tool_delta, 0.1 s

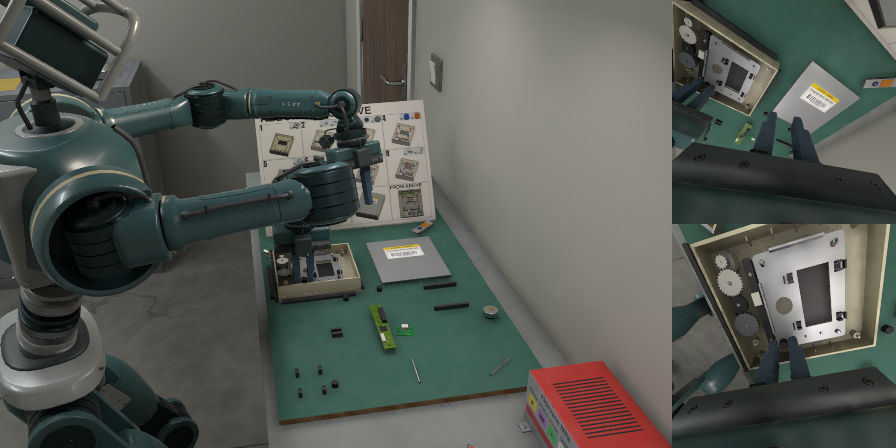R -89 711 1114, 0 100 0, 99 0 15, 14. L 36 605 1245, 14 95 -26, 87 0 49, 22. Base. Camera 762, -2 47 88, 100 3 0

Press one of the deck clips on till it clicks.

R500501487500500500500 L500500500 B500500500
